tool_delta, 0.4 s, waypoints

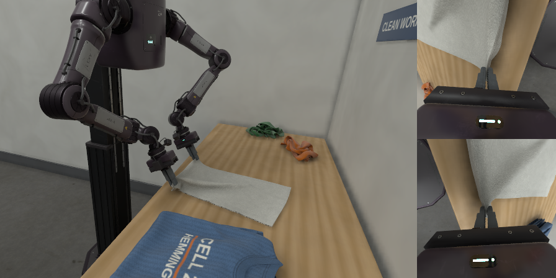R -105 526 874, 48 86 -15, 83 -50 -26, 5. L -28 525 1110, 48 86 -14, -82 51 26, 4. Base. Camera 1372, 2 36 93, 100 -7 0

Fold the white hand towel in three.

R500497502504500500498 L499501501500500500496 B500500500
